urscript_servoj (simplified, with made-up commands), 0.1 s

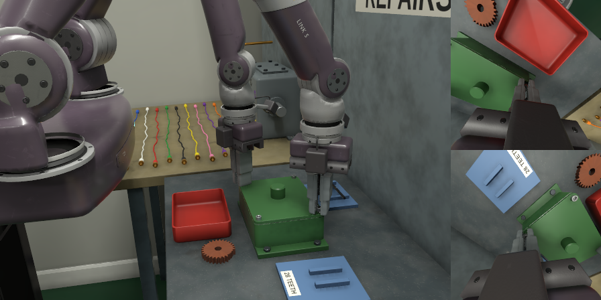R joints -17 33 38 77 0 33 137, 464 -68 75, -1 0 -100, -86 51 1, 8. L joints -20 24 34 110 1 12 -138, 352 81 75, 0 0 -100, -38 92 0, 9. Torso joints 784. Base. Camera 239 -709 428, 10 93 -34, 99 -12 -6
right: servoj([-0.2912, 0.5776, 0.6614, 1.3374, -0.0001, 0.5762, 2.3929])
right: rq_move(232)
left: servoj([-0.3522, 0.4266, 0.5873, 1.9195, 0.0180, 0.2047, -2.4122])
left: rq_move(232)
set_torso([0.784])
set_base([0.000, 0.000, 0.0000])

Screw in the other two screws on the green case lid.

right: servoj([-0.2916, 0.5716, 0.6649, 1.3454, -0.0061, 0.5644, 2.6800])
right: rq_move(191)
left: servoj([-0.3522, 0.4248, 0.5900, 1.9168, 0.0032, 0.2071, -2.6749])
left: rq_move(191)
set_base([0.000, 0.000, -0.0001])
